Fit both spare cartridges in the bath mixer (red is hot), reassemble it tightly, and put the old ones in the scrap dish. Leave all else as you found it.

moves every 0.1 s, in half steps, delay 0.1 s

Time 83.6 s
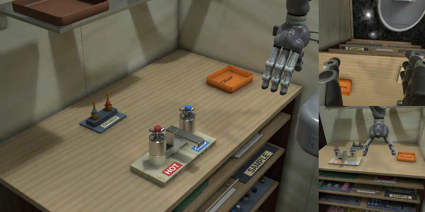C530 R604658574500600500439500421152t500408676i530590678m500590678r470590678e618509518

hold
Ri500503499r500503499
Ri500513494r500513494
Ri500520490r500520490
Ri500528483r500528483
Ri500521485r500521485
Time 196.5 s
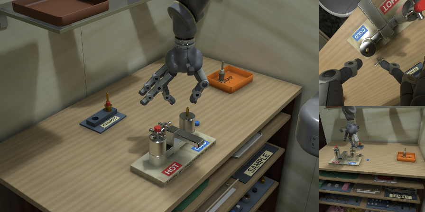C530 R519672562500600500401500488040t500466675i530622659m500529677r470623658e563525515

R461578554t500504500m500498501
R465582549
R470576543t500504500
R477566534t500511497i500498502m500483494r500497503
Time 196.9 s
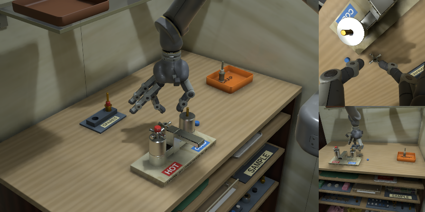C530 R511689573501600499401501488034t500469675i530625657m500527678r470625657e556544524

R485546522t500502500i500500499m500499500r500500501
R492526513t500508498i500498501m500488497r500497503
R495510505t500497502i500501499m500508503r500501499
R498504500i500503497
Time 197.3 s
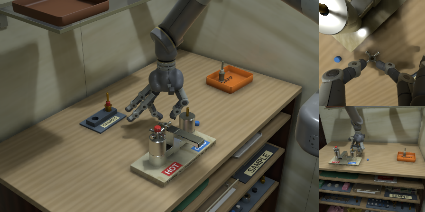C530 R508698577500600500401500489018t500476674i530620661m500518676r470623659e554556528

Ri500503497
Ri500505496
R500502500t500499500
R500514500500504500500i500505496
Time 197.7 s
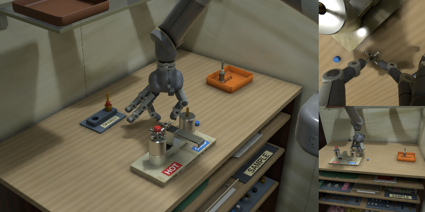C530 R508698577500600500401500488030t500472676i530621660m500526678r470623659e554556528

R502526500500508500500i500503497
R502534500500506500500
R500534500
R500526500
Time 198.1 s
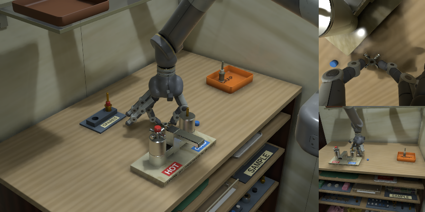C530 R508705577500600500400500492030t500472676i530625657m500526678r470623659e552562529

R500512500t500504500m500496500
R502506500t500505500m500495500
Rt500505500
R500502500t500505500m500495500
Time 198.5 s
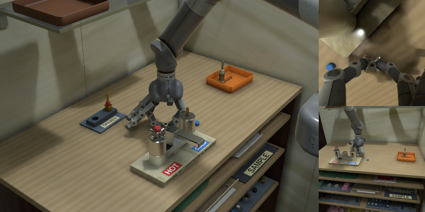C530 R508707577500600500400500492024t500475676i530625657m500522678r470623659e552563529

Rt500506498i500499501m500491497r500501499
Rt500518493i500494505m500473488r500498501
Rt500523490i500493506m500466483r500494505
R500496500t500518492i500492506m500473487r500490508
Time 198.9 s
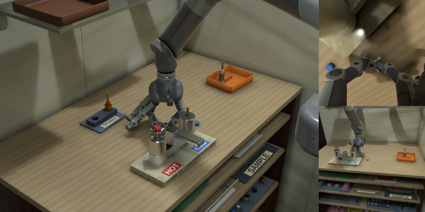C530 R508707577500600500400500492016t500479675i530622659m500518677r470619662e552563529

R500482500t500513495i500492506m500481492r500491507
R500464500t500511496i500492506m500483494
R505438493i500492505
R510418486t500512496i500492505m500481493r500498501
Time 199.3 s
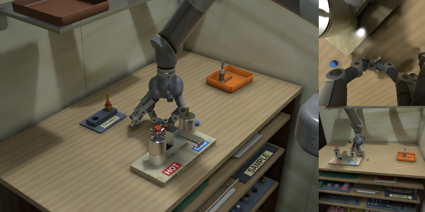C530 R508701577500600500400500492016t500479675i530612667m500519677r470609669e553560528

R517408475500498500500t500514494i500492505m500477490e516412473
R523408466t500516494i500492505m500474489e520410467
R530414457498498500500t500518493i500492505m500472487r500497502e525412464
R536420452498498498500t500520491i500492504m500470485r500495503e529416462
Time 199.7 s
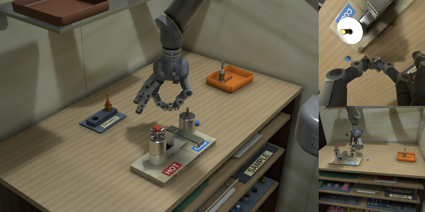C530 R513680570499600501400499491015t500479675i530601673m500518677r470607670e558537521

R541428446498498498500t500521491i500495502m500468484r500496502
R542440441498498498500i500497501m500469484
R539466446t500520492i500498501m500470485r500498501
R532490455500498498500r500496502
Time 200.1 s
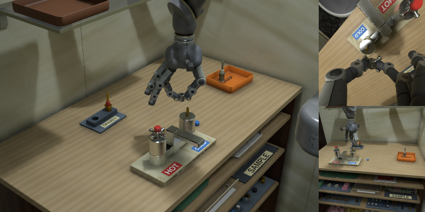C530 R521668559499600500401499490015t500480675i530596676m500518677r470603673e564524514

R518510473
R507516489
R502512498t500519492m500471486r500497501
R500504500498500500500
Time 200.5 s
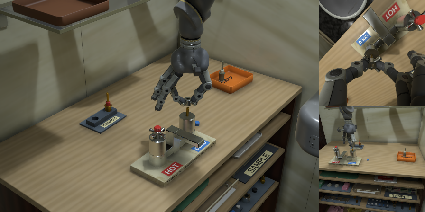C530 R524670554500600500401500489015t500480675i530595676m500518677r470599675e565521512

hold
Rt500518492r500497501
R500502500
R500514500
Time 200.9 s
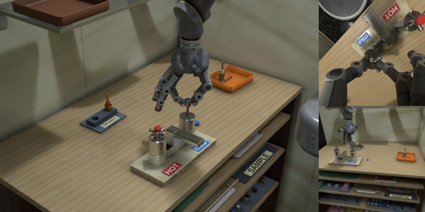C530 R524670554500600500401500489015t500480675i530595676m500518677r470595676e565521512

R502528500
R502536500
R500534500
R500526500
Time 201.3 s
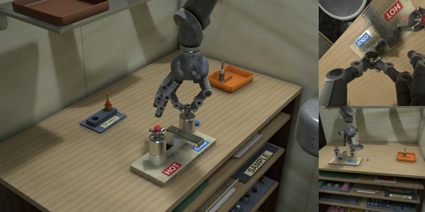C530 R525677554500600500401500489015t500480675i530595676m500518677r470595676e563525515

R500516500
hold
hold
hold
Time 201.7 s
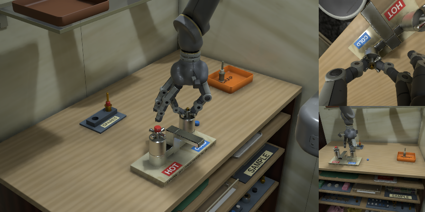C530 R525679554500600500401500489015t500480675i530595676m500518677r470595676e562527516

R500500500
Rt500509496m500485494
R500498500t500501500m500499500
Rt500499500m500501500
Rt500498500m500502500
R500490500t500496500m500503500
R500474500t500495500i500509496m500505500r500509496
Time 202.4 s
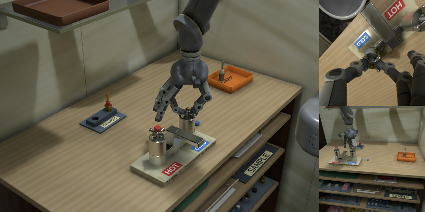C530 R525679554500600500401500489020t500478675i530595676m500521678r470595676e562527516

R497462492t500495500i500517491r500517491
R490458483t500497500i500521487r500517490
R471464464t500499500i500518487m500501500r500516489
R449476439i500512491r500514489
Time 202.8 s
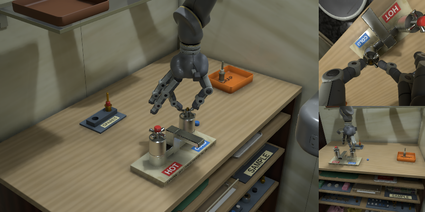C530 R524672553499600500401499489029t500473676i530610669m500525678r470609669e564522512

R436488422i500508493r500511492
R432494417i500505496r500507494
R436498422
R444500433
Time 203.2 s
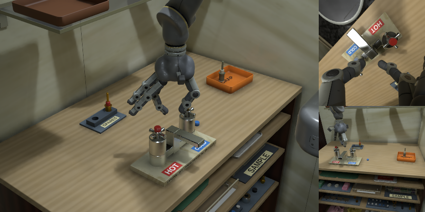C530 R511668537500600500401500489030t500472676i530623659m500525678r470624657e558519502

R458502449r500503497
R473502467r500503497
R487500482r500503497
R495500493
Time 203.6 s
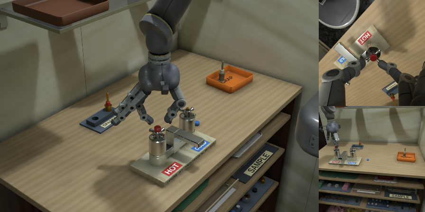C530 R501668525500600500401500489030t500472676i530624657m500525678r470619662e552520495

Rr500503497
Rr500503497
hold
R502504502
R502514502
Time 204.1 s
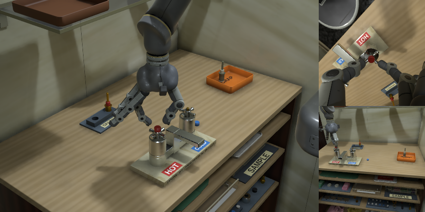C530 R501668525500600500401500489030t500472676i530624657m500525678r470616665e552520496

R500524500r500506495
R500526500
R500522500
R500514500r500505496
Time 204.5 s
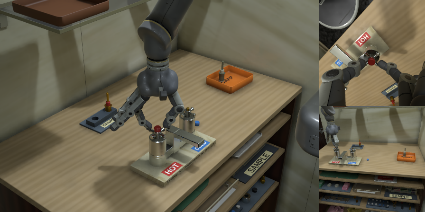C530 R501673525500600500401500489030t500472676i530624657m500525678r470617663e550522497

R500506500t500504500m500495500r500507494
R500504500
Rt500504500m500495500
Rt500504500m500495500
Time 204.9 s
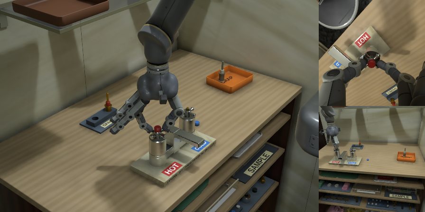C530 R501675525500600500401500489024t500475675i530624657m500522678r470624658e549524497

Rt500504500m500495500
Rt500504500m500495500
Rt500500501m500499499
Rt500512495i500498502m500480491r500498502
R500498500t500525488i500495504m500462478r500494505
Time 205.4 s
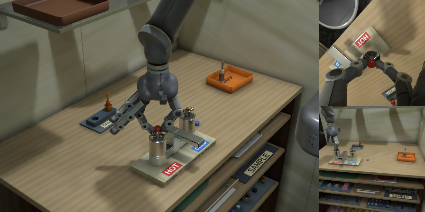C530 R501675525500600500401500489017t500478676i530624657m500518678r470625657e549524497

R500496500t500534481i500491507m500451467r500491508
R500492502i500492506m500452468r500492507
R500488502t500533482i500492506r500492506
R502492500t500532483i500492505r500492506
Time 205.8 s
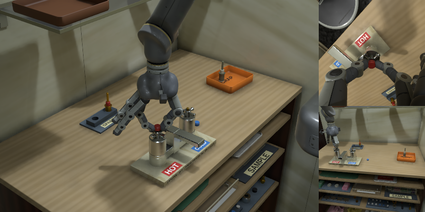C530 R501674525500600500401500489012t500481674i530615665m500516677r470615666e550523497

R500494500i500492505r500494504
R500492500i500492505
R500490500i500492505
R500490500i500492505
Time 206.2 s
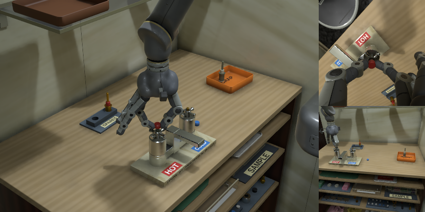C530 R501672525500600500401500489012t500481674i530606671m500516677r470605672e550522497

R500490500i500492504r500503498
R502488498
R502488498
R500490500i500497501
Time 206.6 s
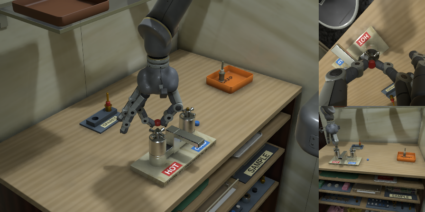C530 R501670525500600500401500489012t500481674i530597675m500516677r470604673e551521496

hold
hold
hold
R495488495t500527487i500499501m500457475
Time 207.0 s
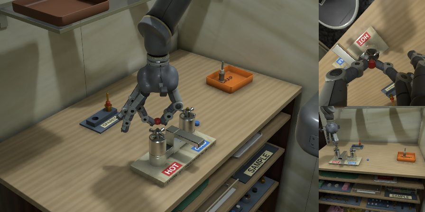C530 R501669525500600500401500489012t500481674i530595676m500516677r470604673e552520496

R490480485t500522490i500498501m500464481r500503498
R473496465t500517493m500471486
R458520447t500514495i500499500m500475489
R449544439t500512496m500478491
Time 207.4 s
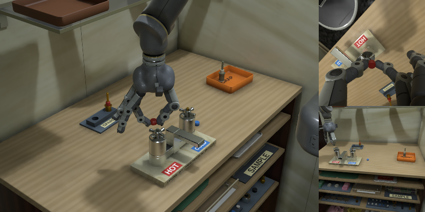C530 R496669518500600500401500489013t500480675i530593677m500517678r470604673e549521492

R449560439t500511497i500501499m500480492
R455572442t500510496m500482492
R458576447t500510497m500483493
R463578455i500501500m500484493
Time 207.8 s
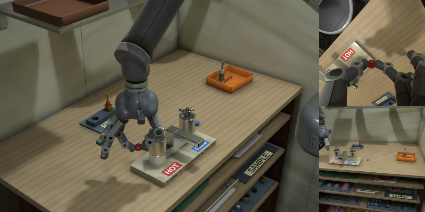C530 R487682506500600500401500489014t500480675i530593676m500517678r470604673e540529488

R468578462t500509497m500484494
R478572471m500485494
R483564480
R490552489
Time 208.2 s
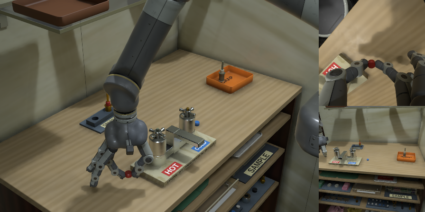C530 R480698499501600500401501489014t500479675i530594676m500517678r470604673e530543484

R495542493t500509497
R497526496m500486494
R500514500
Rt500508497
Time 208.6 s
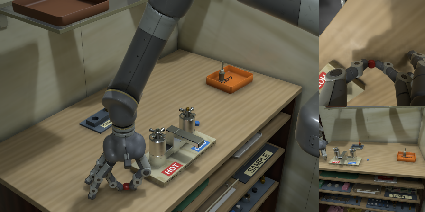C530 R479706497500600500401500489014t500479675i530594676m500517678r470604673e526551484

Rt500506498m500489496
R500500500t500502499m500496499r500501499
Rt500499500m500501500r500501500
R500502500t500498500m500502500
Rt500497500m500503500r500502499
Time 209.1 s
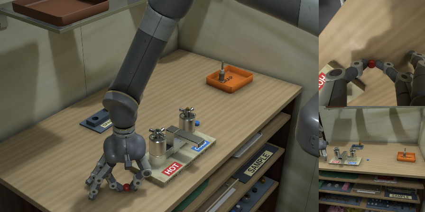C530 R479707497500600500401500489017t500478676i530594676m500518678r470603674e526552484

Rt500496500m500504500
Rt500494500i500515492m500506500r500510493
Rt500494500i500520489r500514490
Rt500494500i500522486m500503500r500511492
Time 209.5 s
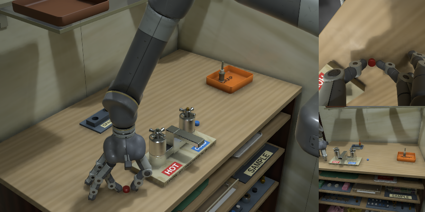C530 R479707497500600500401500489024t500475675i530597675m500522678r470606671e526552484

R500488500t500497501i500515489r500509492
R502472500t500500501i500511492r500508493e504476487
R505446505t500502500i500507495e514456488
R512424512t500502500i500504497m500501500r500505496e528438498
